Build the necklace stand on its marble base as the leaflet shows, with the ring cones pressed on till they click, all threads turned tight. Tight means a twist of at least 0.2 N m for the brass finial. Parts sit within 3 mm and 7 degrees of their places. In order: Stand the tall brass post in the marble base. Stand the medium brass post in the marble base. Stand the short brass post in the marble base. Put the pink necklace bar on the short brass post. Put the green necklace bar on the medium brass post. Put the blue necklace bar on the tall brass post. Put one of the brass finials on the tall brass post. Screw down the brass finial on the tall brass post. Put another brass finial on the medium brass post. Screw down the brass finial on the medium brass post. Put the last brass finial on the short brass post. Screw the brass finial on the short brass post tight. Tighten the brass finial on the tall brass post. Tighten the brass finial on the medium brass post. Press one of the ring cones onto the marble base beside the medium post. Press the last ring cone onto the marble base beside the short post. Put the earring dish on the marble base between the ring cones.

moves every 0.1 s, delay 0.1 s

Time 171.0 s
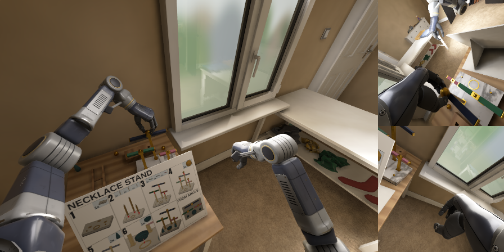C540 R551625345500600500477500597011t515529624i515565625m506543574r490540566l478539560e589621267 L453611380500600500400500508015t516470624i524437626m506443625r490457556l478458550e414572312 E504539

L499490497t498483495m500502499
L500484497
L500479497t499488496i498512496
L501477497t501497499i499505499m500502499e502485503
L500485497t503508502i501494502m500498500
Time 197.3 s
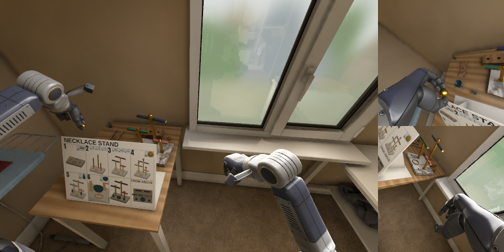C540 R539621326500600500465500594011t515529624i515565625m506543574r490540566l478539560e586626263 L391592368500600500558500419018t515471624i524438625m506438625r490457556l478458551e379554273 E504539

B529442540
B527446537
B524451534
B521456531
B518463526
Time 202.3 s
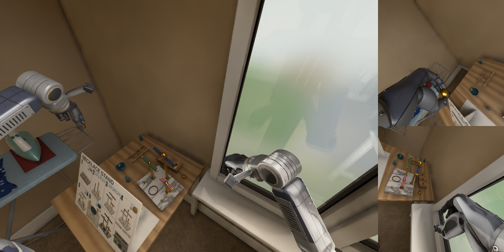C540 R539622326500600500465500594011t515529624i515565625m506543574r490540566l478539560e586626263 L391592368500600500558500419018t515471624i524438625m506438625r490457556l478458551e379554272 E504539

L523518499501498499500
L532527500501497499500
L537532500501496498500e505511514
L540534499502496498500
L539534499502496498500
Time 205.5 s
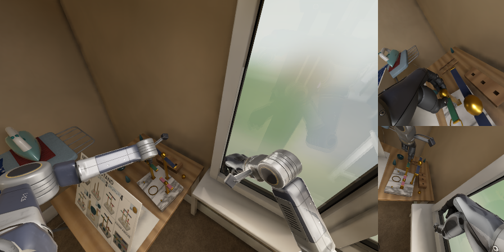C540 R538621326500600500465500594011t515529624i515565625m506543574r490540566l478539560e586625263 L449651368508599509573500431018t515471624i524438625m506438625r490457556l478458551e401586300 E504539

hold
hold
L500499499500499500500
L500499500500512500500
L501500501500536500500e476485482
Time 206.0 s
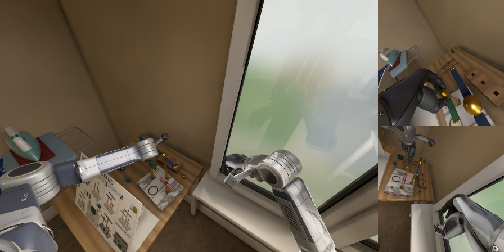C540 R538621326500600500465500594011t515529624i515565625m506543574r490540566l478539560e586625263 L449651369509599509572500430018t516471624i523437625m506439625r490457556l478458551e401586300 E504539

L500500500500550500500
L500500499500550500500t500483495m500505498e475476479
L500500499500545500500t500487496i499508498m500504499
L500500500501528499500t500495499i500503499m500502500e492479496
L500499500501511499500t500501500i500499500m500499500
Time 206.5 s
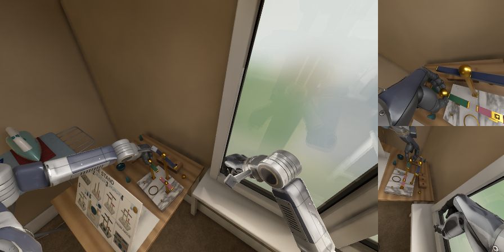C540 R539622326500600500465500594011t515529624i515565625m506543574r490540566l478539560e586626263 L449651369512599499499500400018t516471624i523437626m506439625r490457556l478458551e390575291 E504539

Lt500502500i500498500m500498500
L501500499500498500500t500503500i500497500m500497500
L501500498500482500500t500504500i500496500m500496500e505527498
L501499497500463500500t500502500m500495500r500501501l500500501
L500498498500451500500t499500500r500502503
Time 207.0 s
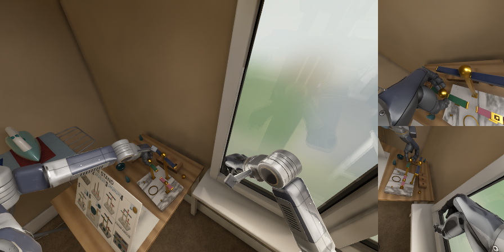C540 R538621326500600500465500594011t515529624i515565625m506543574r490540566l478539560e586626263 L449651369512599501512499401027t517476624i524432626m506434625r490457556l478458551e390577290 E504539

L501498499500448501500r500503504l501502505e532525526
L502499499500448501500r500501506l500501504
L502499499500448501500l500501502e543514532
L502500498500448501500r500501503l501502503e545506532
L502499498500448501500r500500502l501501503
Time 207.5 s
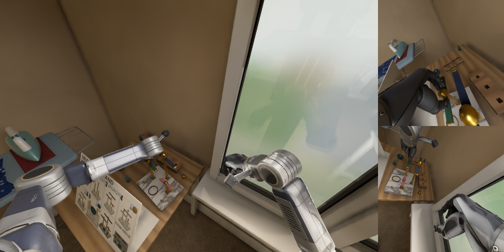C540 R538621326500600500465500594011t515529624i515565625m506543574r490540566l478539560e586626263 L449651369506599511588499453029t516475624i524431626m506432626r490459563l478460556e406591301 E504539

L502498498500449501500r500500502l501501502e548506523
L502499498499451500500t499498500i500504500m500503500r500500502l500500502
L501499499500467500500t499495500i500506500m500505500
L500500498500487500500i500506500m500505500
Lt500495500i500507500m500506500
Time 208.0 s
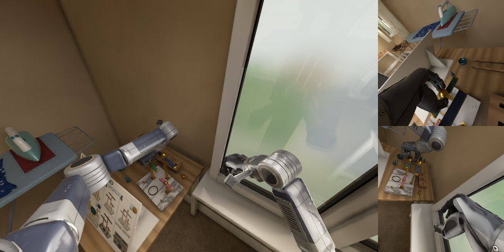C540 R538622326500600500465500594011t515529624i515565625m506543574r490540566l478539560e585626263 L449651369497599512596500528022t515473624i524436626m506435626r490460566l479461559e427593311 E504539

Lt501497499i500502499m500502499
Lt501490497i499504498m500504498r500499498l500499499
Lt502483495i499506497m500506497r500500497l501500497
L501499500t501482495i499508498m500508497r500500497l501499497
L501499499500501501500i499509497r500500497
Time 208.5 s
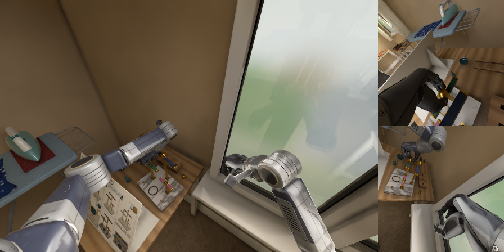C540 R538622326500600500465500594011t515529624i515565625m506543574r490540566l478539560e586626263 L449651369497599512596500529019t515471624i524437625m506437625r490460564l479461557e428593312 E504539

L500499499500517500500m500509496r500500497l501500498e487497497
L499499499500537500500i498509497r500500497l500500498
L498499498500548500500r500500497l500500498e457494483
L498499498500551500500
L498499499500551500500m499508497r500499497l500499498e455488476
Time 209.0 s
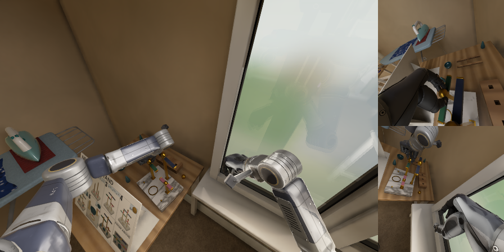C540 R538621326500600500465500594011t515529624i515565625m506543574r490540566l478539560e585626263 L450651369502599512599500483018t515471624i524438625m507437625r490460560l479460554e417592308 E504539

L500499500500551499500
L500499500500551499500e460482472
L500499500501551500500r499499499l500499499
L500499499501550500500e471477476
L501499499500549499500t501485496i499508498m500507498e480468487
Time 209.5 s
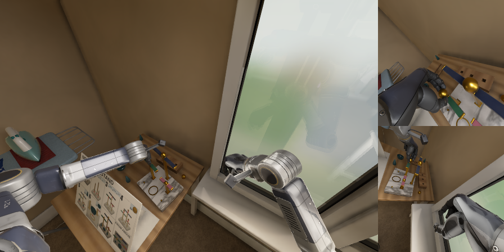C540 R538621326500600500465500594011t515529624i515565625m506543574r490540566l478539560e586626263 L450651369511599504534500406018t515471624i524438625m506437625r490458557l478459552e395584294 E504539

L500498501500534499500t500493498i500504499m500503499e490470497
L499498502501514499500t500501500i500499500m500499500r501500500l500501500
Lt500502500i500498500m500498500
Lt500503500i499497500m500497500
L501499499500485500500t500503500i500497500m500496500e504521499
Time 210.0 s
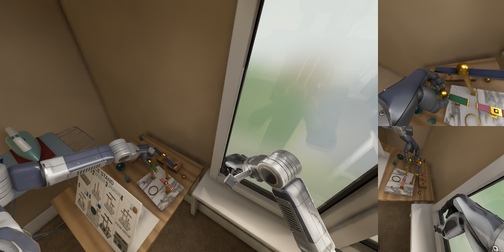C540 R538622326500600500465500594011t515529624i515565625m506543574r490540566l478539560e586626263 L450651369512599499494500400022t516473624i524436626m506435625r491458557l478459552e389574290 E504539

L500500498500465500500
L500499498500453500500i500497500r499500503l501501502
L501498499500450500500r499501504l501501505e529525523
L502499499500450501500t499500500
L502500499500451501500r500502504e541516530
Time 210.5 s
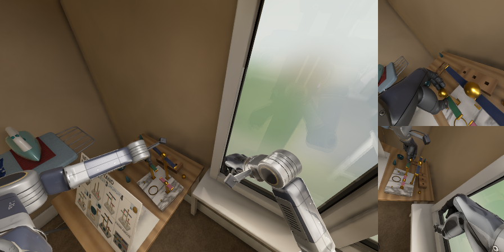C540 R538621326500600500465500594011t515529624i515565625m506543574r490540566l478539560e586626263 L450651369511599507560499420029t516475624i524432626m506432625r490459560l479461555e396587294 E504539

L502500498500451501500l500500502e543508531
L501499498500450501500r500501503e544504529
L501499498500450501500l500500502
L502500498500452501500t500498500i500502500m500502500r500499503l501500502
L502500498499466500500t500495500i500506500m500505500r500499502e532501513
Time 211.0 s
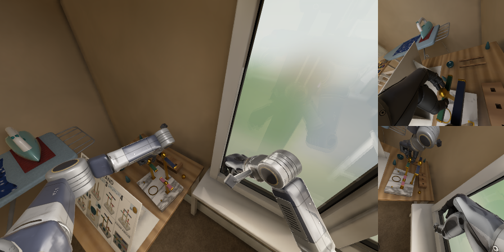C540 R538621326500600500465500594011t515529624i515565625m506543574r490540566l478539560e586626263 L449651369500599513600500499029t515475624i524431626m506432625r490461564l478461558e418593308 E504539

Lm500505500
Lt500496500i500506500m500505500
R499499498 Lt500499499i500502499m500501499
Lt501492498i499504499m500503498r500500499l500500499
Lt502485496i499506498m500506497r500500497l500500497
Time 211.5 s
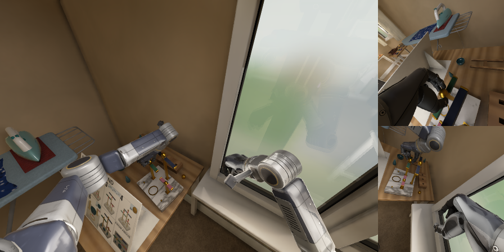C540 R538621326500600500465500594011t515529624i515565625m506543574r490540566l478539560e586626263 L450651368498599512598500520021t515473624i524437626m506436625r490460566l479461559e426593311 E504539

Lt502482495i499508497m500508497
Lr500500497l501500497
L499498499501514500500i498509497m500508497r500500497
L499498499501534500500l501499498
L499499498500545500500r500500497l500500498e461493484
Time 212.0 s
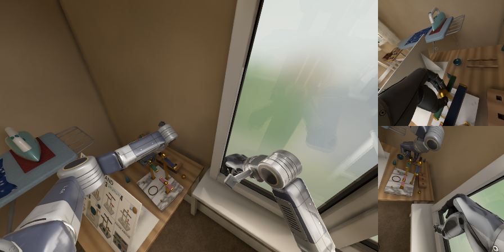C540 R538622326500600500465500594011t515529624i515565625m506543574r490540566l478539560e585626263 L450651368500599512600500505018t516470624i524437625m506437625r490460561l479460555e424593310 E504539

L499499498500548500500
L499498499500549500500t500483495r500499497l500500498e459488478
L500498500500549500500
L500499500501548500500e462483473
L500499500501548499500r500499499l500499499
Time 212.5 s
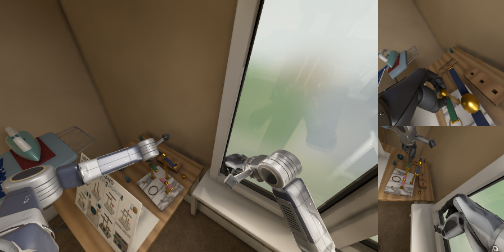C540 R538621326500600500465500594011t515529624i515565625m506543574r490540566l478539560e586626263 L450651369509599508565500424018t515470624i524437625m506437625r490459558l479460553e402589299 E504539

L500498499500548499500e472477478
L500499499500547499500t501484496m500507498
L500498501501534499500t500492498i500504499m500503499
L500498502501515499500t500501500i500499500m500499500l500501500e497487500
L501498501500504500500t500502500i500498500m500499500
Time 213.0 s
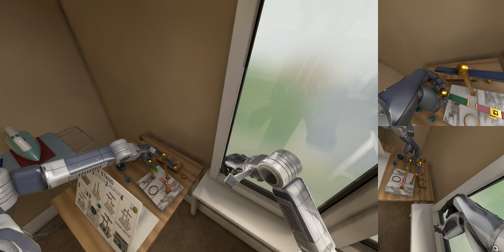C540 R539621326500600500465500594011t515529624i515565625m506543574r490540566l478539560e586626263 L450651368512599500495500400019t515471624i524436625m506436625r490459557l478459552e389577289 E504539

Lt500503500i499497500m500498500
L501500498500488500500t500503500i500497500m500497500e503520497
L500500497500469500500
L500499498500456500500t500501500m500498500r500501501l501500501
L501498499500451500500i500499500r500502503l501500503
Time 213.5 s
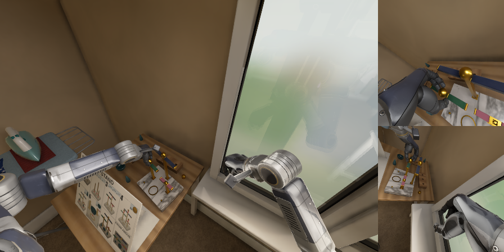C540 R539621326500600500465500594011t515529624i515565625m506543574r490540566l478539560e586626263 L450651368512599502523499403027t515475624i524432625m506433625r490459557l478460552e391582289 E504539

L502499499500450501500m500499500r500501506l501501503e535522527
L501500499500450501500
L501500498500450501500l500500502e542508531
L501500498500451501500r500500502l500500502
L502499498500451501500r500500502e545503526
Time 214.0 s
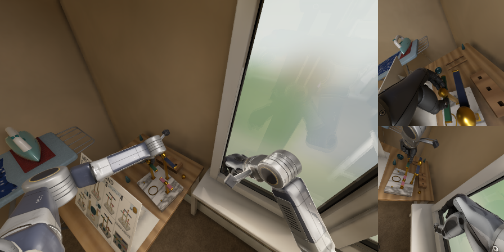C540 R538622326500600500465500594011t515529624i515565625m506543574r490540566l478539560e586626263 L450651368505599511591500459028t515475624i524432625m506432625r491460563l479461556e408594301 E504539

L502500498499451500500l500500502
L501498499500462501500t500495500i500505500m500505500r499500502l500500503
L501500498500482501500
L500499498500496500500t500495500i500506500m500505500r500500501
Lt500501500i500501500
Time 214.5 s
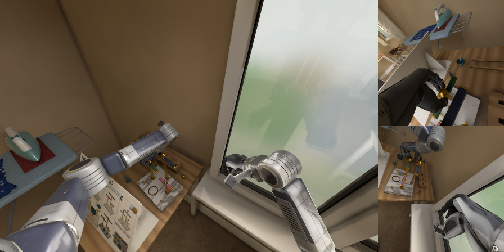C540 R538622326500600500465500594011t515529624i515565625m506543574r490540566l478539560e585626263 L450651368497599512598500521021t515472625i524435626m506435626r490460566l479461559e426595310 E504539

L499499499t500494498i499503499m500503499r500500499l500500499
Lt501486496i499506498m500505497r500500497l501500497
Lt502481494i499508497m500507496
Lt502483495m500507497r500500497l501499497
L500499499500503500500i499509497m500508497r500500497
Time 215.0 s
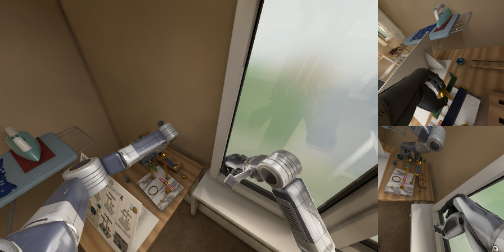C540 R538622326500600500465500594011t515529624i515565625m506543574r490540566l478539560e586626263 L450651368497599512598500520018t515470624i524437625m506437625r490460563l479461557e427595310 E504539

L500499499500520500500r500500497l500500498e483498494
L499499499501539500500t501484495r500500497l500500498
L498499498500547500500e458494482
L499499498500548500500i498508498r500499497l500499498
L499499499500549500500e458488476
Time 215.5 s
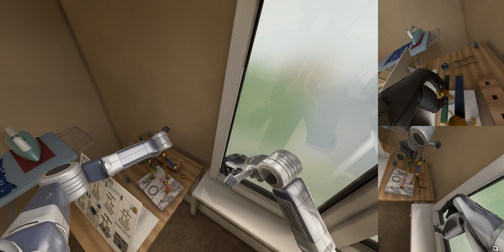C540 R538621326500600500465500594011t515529624i515565625m506543574r490540566l478539560e586626263 L450651368503599512596500473018t516470624i525437625m506437625r490460559l479460554e414594305 E504539

L500499499500549500500
L500499499500548500500i498509497r500499499l500499499e463483473
L500499500500548499500
L499499500500548499500e473476479
L500499500500545499500t500487496i499507498m500506498r499499499l500500499
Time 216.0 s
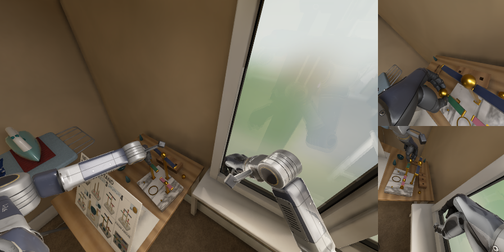C540 R538621326500600500465500594011t515529624i515565625m506543574r490540566l478539560e586626263 L450651368511599504537500407018t516470624i524437625m506437625r490459557l478459552e394586292 E504539

L500498501501529499500t500495499i500503499m500502499r500499500l500500499
L500498501t500501500i500499500m500499500r500501500l500500501e497491499
Lt500502500i500498500m500498500r500501501l500500501
L501499499500498500500t500503500i500497500m500497500
L501499499500482500500m500497500e507526498
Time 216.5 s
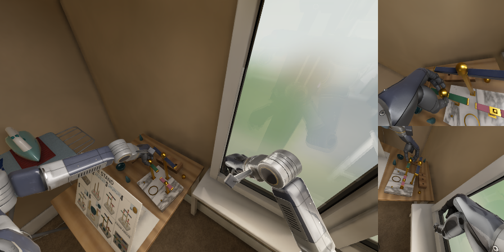C540 R538621326500600500465500594011t515529624i515565625m506543574r490540566l478539560e586626263 L450651368512599500495500400023t516472624i524434625m506435625r490459557l478458552e388578288 E504539

L500499499500462500500
L500499499500452500500t500501500i500499500m500498500r500500502l501502502
L501499499500450501500i500499500r500500504l500501503e532522526
L501500499500450501500t499501500r500501503l500500504
L501500499500450501500r500500502l500500503e541512531
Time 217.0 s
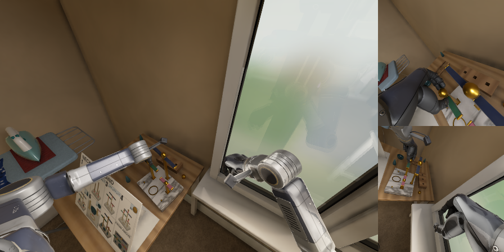C540 R538621326500600500465500594011t515529624i515565625m506543574r490540566l478539560e586626263 L450651368510599508562500422027t516474624i524432625m506432625r490459560l478460554e398592293 E504539

L501500497500450501500r500500502e543505532
L501499498500450501500r500500502l500500502
L502499499500451500500r500500502e546503524
L502500498499453500500t500497500i500503500m500503500r500500504l501501503
L501499498499470501500t500496500i500505500m500505500r500500503
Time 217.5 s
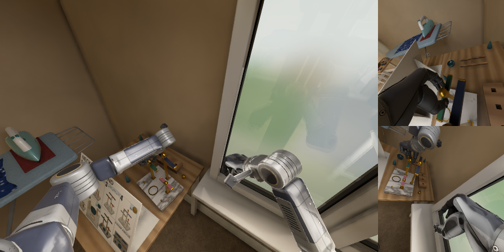C540 R538622326500600500465500594011t515529624i515565625m506543574r490540566l478539560e586626263 L450651368500599513600500502028t515475624i524432625m506432625r490460563l478460558e420597307 E504539

L501499498500489501500t500496500i500505500l501501501
Lt500496500i500505500m500505500
Lt500501500i500506500m500499500
Lt500495499i499502499m500502499
Lt501488497i499504498m500505498r500500497l500500498
